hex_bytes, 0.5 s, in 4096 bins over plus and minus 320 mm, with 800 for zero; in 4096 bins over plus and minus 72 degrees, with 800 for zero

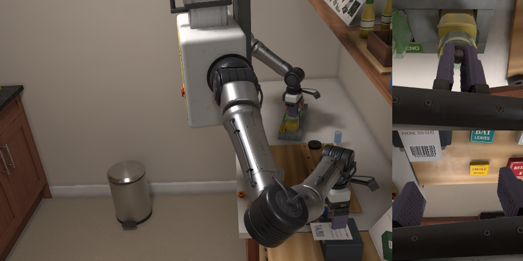R 315 795 895, 0 100 0, 8 0 -100, 94. L 373 892 1691, 0 100 0, -48 0 -88, 12. Base. Camera 1861, -4 49 87, 100 8 0

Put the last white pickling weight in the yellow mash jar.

8008008008008008000007FF8028038008007F9C01800800800
